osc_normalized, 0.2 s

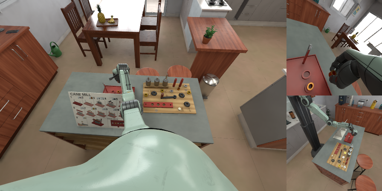R 743 360 127, 0 0 -100, 76 65 0, 12, tips 19 42 148, 32 73 150, 7 72 149, -14 52 67. Base. Head 11 56. Camera 100 14 921, 55 11 -83, 19 -98 0

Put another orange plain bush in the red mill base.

[-0.108, 0.109, -0.084, 0.002, 0.005, 0.240, 1.00, 0.000, 0.000, 0.000, 0.000, 0.000, 0.000, 0.000, 0.000, 0.000, 0.000, 0.000, 0.000, 0.000, 0.000, 0.000, 0.000, 0.000]
